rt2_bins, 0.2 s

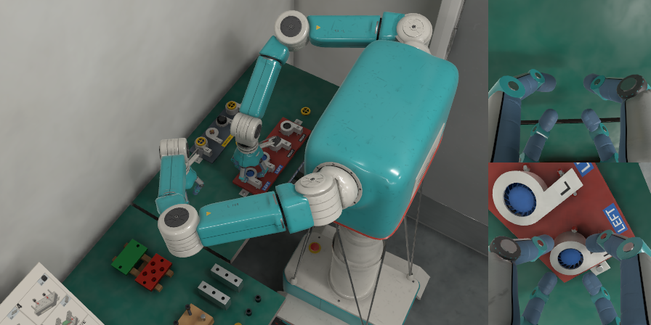R 344 92 847, 0 0 -100, -8 100 0, 43, tips 0 -29 123, 29 0 123, 0 28 123, -27 0 123. L 464 258 866, 0 -1 -100, -78 -63 0, 40, tips 0 27 123, 26 0 123, 0 -26 123, -26 0 123. Base. Camera -232 948 2415, 32 -46 -83, -86 -50 -6

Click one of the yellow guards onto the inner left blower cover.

0 127 118 137 128 128 130 163 128 128 128 128 128 128 128 128 128 128 128 128 126 107 128 128 128 158 174 128 128 128 128 128 128 128 128 128 128 128 128 128 128 128
